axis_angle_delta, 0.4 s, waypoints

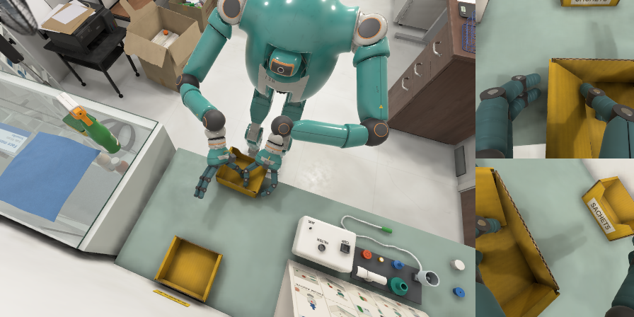R 618 -83 904, 68 34 -65, 71 -52 47, 126, tips 0 -100 127, 12 101 130, -12 102 129. L 575 31 886, 72 -9 -68, -13 -99 -1, 55, tips 0 44 146, 12 -27 147, -12 -27 147. Base. Camera 847 41 1651, -42 -13 -90, -31 95 1

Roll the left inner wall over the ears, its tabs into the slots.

right position: 0.0 0.0 -1.2; rotation: -0.73 -0.67 -0.15 2.7; thumb: 0.0 -0.7 -0.7; index: 0.0 0.1 -0.1; middle: 0.0 0.1 0.0
left position: 0.2 0.3 -0.2; rotation: 0.72 -0.24 -0.65 1.2; gripper: 4.5; thumb: 0.0 -0.1 0.1; index: 0.0 0.9 0.0; middle: 0.0 0.9 0.0
base: 0.0 0.0 0.0
